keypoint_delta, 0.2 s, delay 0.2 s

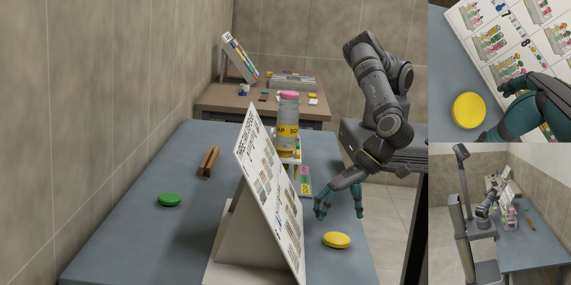R 306 473 1071, 1 100 1, -99 1 -15, 80, tips 13 -7 104, 20 86 106, 5 86 105. Base. Camera 539, 2 29 96, 100 -6 0

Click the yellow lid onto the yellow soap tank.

R497526482491502503502499494t500500500i500500500
